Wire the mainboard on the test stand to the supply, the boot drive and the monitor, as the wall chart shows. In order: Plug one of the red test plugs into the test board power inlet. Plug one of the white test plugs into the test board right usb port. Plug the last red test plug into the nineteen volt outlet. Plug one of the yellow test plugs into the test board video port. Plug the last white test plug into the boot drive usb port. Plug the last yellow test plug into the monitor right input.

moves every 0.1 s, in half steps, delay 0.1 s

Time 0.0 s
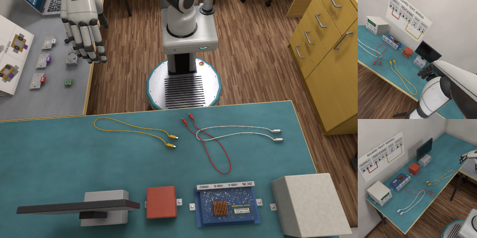C565 R429630390500600499507499400136t521485675i530648677m506649678r482650673l460647646e501564487

hold
Ri499500500m500498500
Ri497500500m500473498r500485502l500497502
Ri494500500m501437479r501441491l502469509
Ri493500499m502423446r502417458l509424494
Rm503446439r503431425l510414454
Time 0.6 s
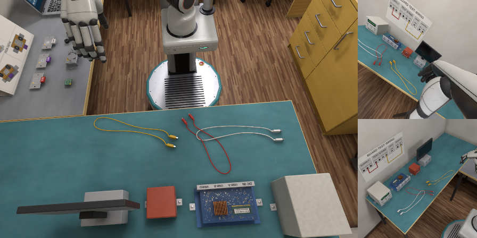C565 R429630390500600500507500400117t521484675i525648677m506599666r483606670l462625654e501564487

Rm502478458r502469435l506447436
Rm501496484l501487452
R500500500m500499491r501500492l499502479
Rr501500497l501501493
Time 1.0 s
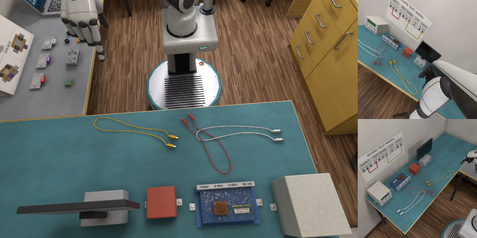C565 R429630390500600499507499400097t521484675i522643678m509562612r485557597l469554593e501564487

Rl501500497 B501504500
Rl501500498 B503514500
Rm500500499 B506528500
B508541500
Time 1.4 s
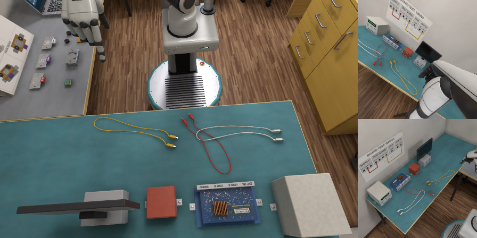C565 R432630390501600500507499400097t521484675i522643678m508562606r486557594l469555586e507564486

B510550500
B512555500
B512559500
B512558500
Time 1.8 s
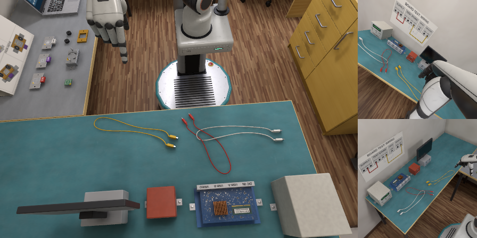C565 R455630387500600499507499400097t521484675i522643678m509562605r486557594l470555585e530564483

B511553500
B509545500
B507533500
B504520500
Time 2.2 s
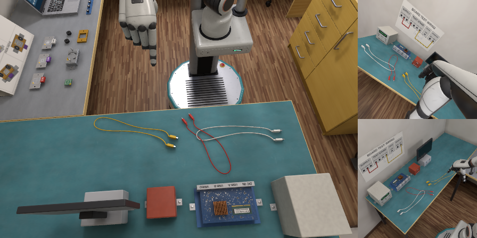C565 R477630384500600500507500400097t521484675i522643678m509562605r486557594l470555585e551564480

hold
hold
hold
hold
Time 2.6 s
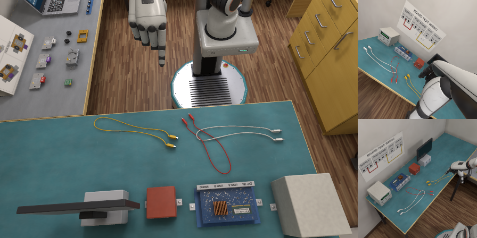C565 R480630383500600500507500400097t521484675i522643678m509562605r486557594l470555585e552564480

hold
hold
hold
R501500496501508499500t500504501i500498500
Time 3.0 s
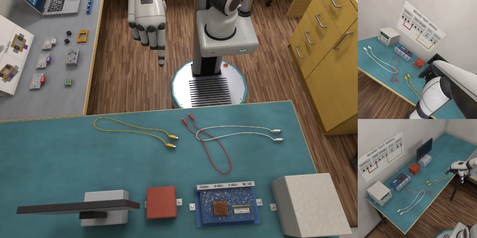C565 R480630383500600500507500400097t521484675i522643678m509562605r486557594l470555585e552564480

R501502490504518498500t500509501i500492500
R501504484504526498500t500514501i500492500
R502504480504532498500t500513500i500493498
R502506480507536498500t500512500i500492499
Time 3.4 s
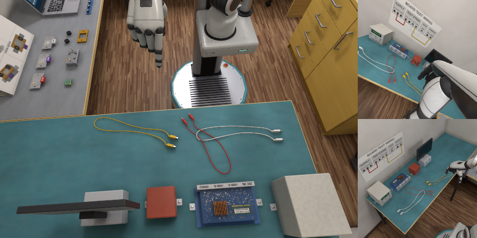C565 R480631380503600503489503401077t522499677i522632678m509562605r486557594l470555585e553564481

R504508479506538497500t500513500i500489500
R504508479504538498500t500513500i500487500
R505508480503536500500t500512500i500487500
R505508480503536500500t500510499i499488494
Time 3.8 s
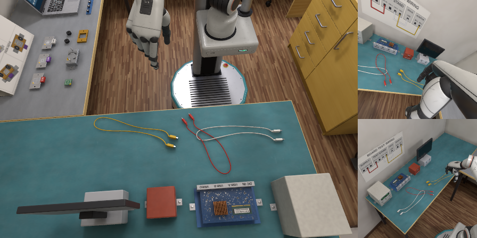C565 R481633376507600506461508408054t522514677i522617678m509562605r486557594l470555585e552564482

R505510480503538500500t500509494i500488485
R505512480503538500500t500510487i502488480
R504514481501536499500t500508486i502490486
R504514481500536500500t500503492i502490494
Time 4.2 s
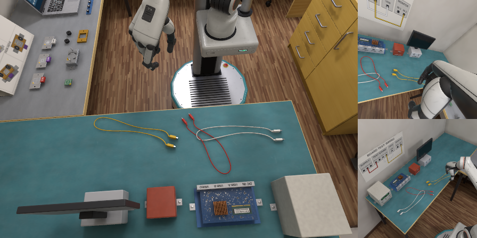C565 R482636372510599506437511423032t522528665i523600658m509562605r486557594l470555585e551564481

R505514483501538501500t501506490i501490499
R508516483501538501500t502511492i501494499
R506518481500538500500t502511494i500495499
R508518483500536500500t501508499
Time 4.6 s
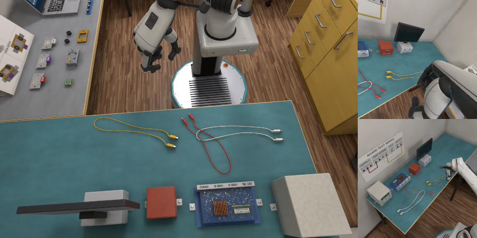C565 R483640368512599504417512445017t524538655i525591657m509561605r486557594l470555585e549564478

R509518484501536501500t501505500i500498500
R511520485501538501500t500502500
R509520484501538501500t500502500
R511522485500536503500t500499499i500498499
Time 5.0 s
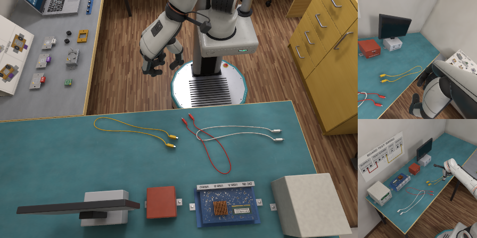C565 R485644364512599500405511471012t524542655i525590657m509561605r486557594l470555585e546564472

R511522485500536503500t501503498i501494498m500500497r500501497l501501497
R512522487500538503500t500500499i500499500m500501500r500501500l501500499
R512524487500538503500t500504499i500497499m500501499r500500499l500500498
R514526488500536503500t500500501i500502501m500501502r500500502l500500501
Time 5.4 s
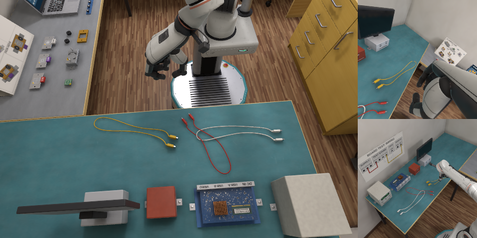C565 R487649361509600497400509500009t524544653i525588656m509562604r486557593l470555584e544565465

R514524488499536504500m500500502l500500501
R515524490499536504500
R515524490499536504500
R515526490499536504500
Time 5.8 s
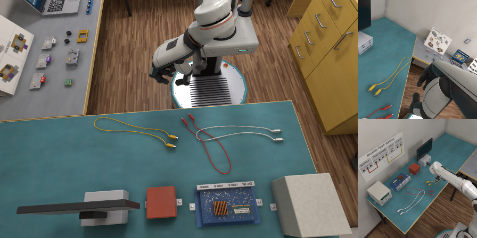C565 R490654358504600493404506527010t524544654i525589657m509562605r486557594l470555585e543567456

R517526491499538504500
R518526490499538504500
R518526490500536506500
R517526491500536506500
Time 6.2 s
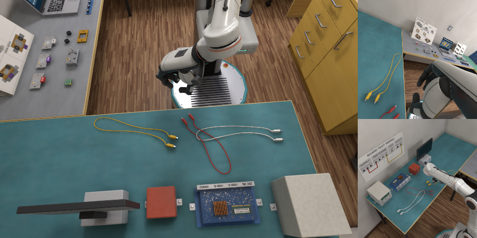C565 R494660355498600492416502554010t524544654i525589657m509562605r486557594l470555585e543570445

R518526492499536504500
R518526492497536506500
R518526492497536506500
R518528492497536506500
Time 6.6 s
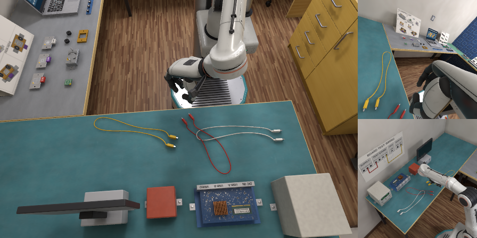C565 R497666353490599492434500575010t524544654i525589657m509562605r486557594l470555585e542575435

R518526492499536507500
R518526492499536507500
R518528492497536506500
R518528492497536506500
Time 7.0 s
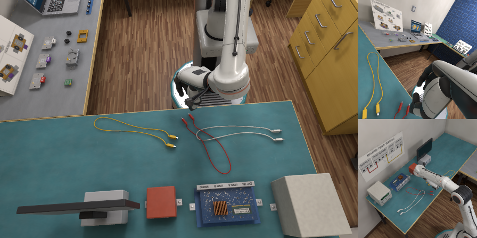C565 R500671351483598494455498589010t524544654i525589657m509562605r486557594l470555585e542580427

R517526494497536506500
R520528494497538506500
R520528494497538506500
R518528492499536507500
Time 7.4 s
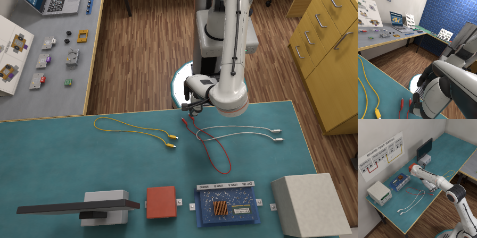C565 R505678349476597499486498599010t524544654i525589657m509562605r486557594l470555585e541589416

R515528492499536507500
R517530491497536506500
R515530492497536506500
R515534492497536506500
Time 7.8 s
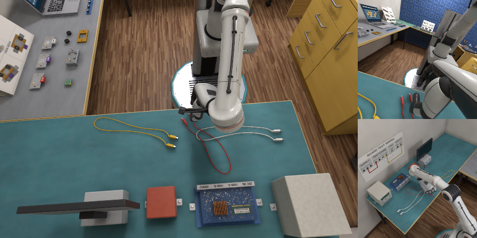C565 R508684348472596505511498599010t524544654i525589657m509562605r486557594l470555585e540595410

R515538492499534507500
R515542492499534507500
R511546494499530504500
R504550498499520501500
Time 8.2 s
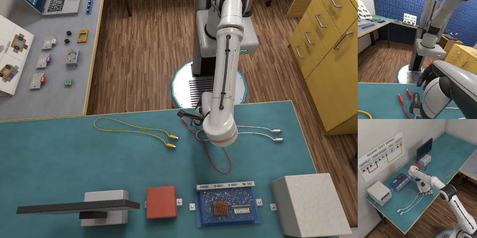C565 R512694346468594515539499592010t524544654i525589657m509562605r486557594l470555585e537607402

R499548501
R497532503
R499512501
R499502501
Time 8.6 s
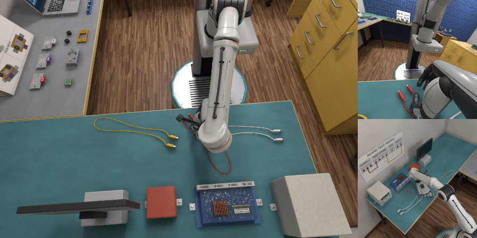C565 R512701346468594516543499591010t524544654i525589657m509562605r486557594l470555585e536610400

R499498501499498499500
R499498501
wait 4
R500496503
hold
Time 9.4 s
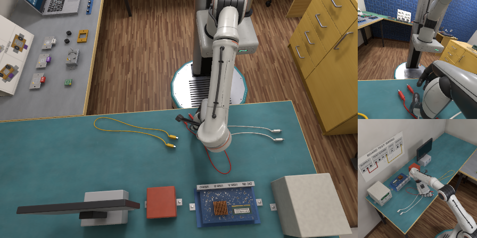C565 R511701346469594515542499591010t524544654i525589657m509562605r486557594l470555585e536610400

R500498503
hold
hold
R486512517499498501500
R474526531497496500500
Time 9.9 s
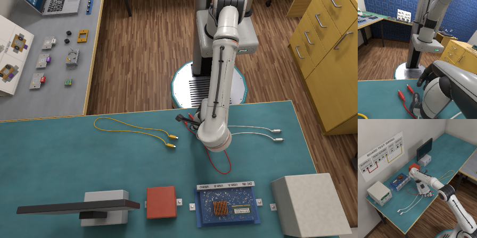C565 R510702347468594514541500591010t524544654i525589657m509562605r486557594l470555585e536608401

R477528525
R490522510
R497518503
R500516503
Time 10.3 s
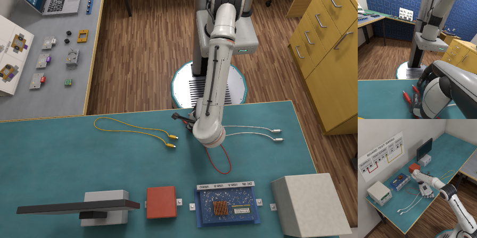C565 R507708350468594513540501592010t524544654i525589657m509562605r486557594l470555585e535608402

R501512501
R501510501
hold
Ri499500500
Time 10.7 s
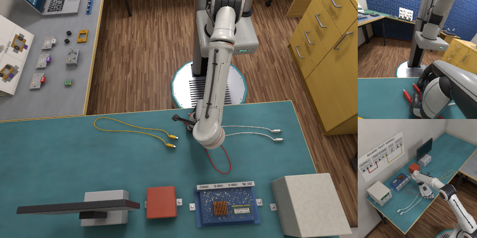C565 R507710350468594513540501592010t525544654i525589656m509562605r486557594l470555585e535609401

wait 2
R499500501t500505501i500496501
R499498501
Ri501495500
Rt500503500i501495500
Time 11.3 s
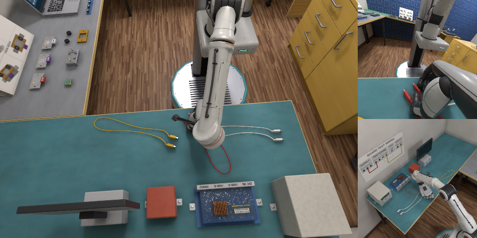C565 R507710350469594513540501592004t525548655i525587657m509562605r486557594l470555585e535609401

Ri501495500
Rt500502500i500495500
Rt500501499i500497499
Rt501507496i501492495m500500496r499500497l500501497
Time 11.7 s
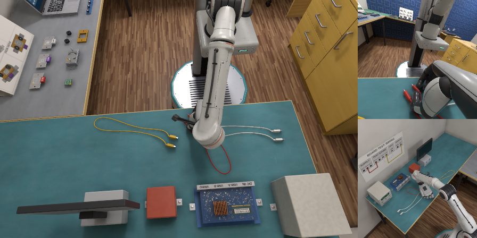C565 R507710350469594513540501592001t525550655i526582657m509562605r486557594l470555585e535609401

Rt502514493i503487492m500499495r500500496l501500496
Rt501510495i502490495m500500495r500500496l501501496
Rt501506498i501494498m500500495r500500496l501501496
Rt500505498i500495498m500500495r500500496
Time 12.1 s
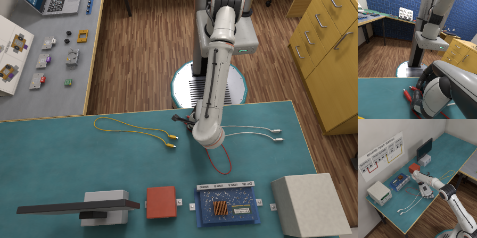C565 R507710350469594513540501592000t525553653i527579655m509561600r486557589l470556580e535609401

R501494501m500500496r500501496l501501497
R501476501t501506498i501494498m500500496r500501496l500501497
R503454500500498500500m500500496r499501496l500501497
R510438495500488500500t501507497i501493497m500500496r499501496l500501497
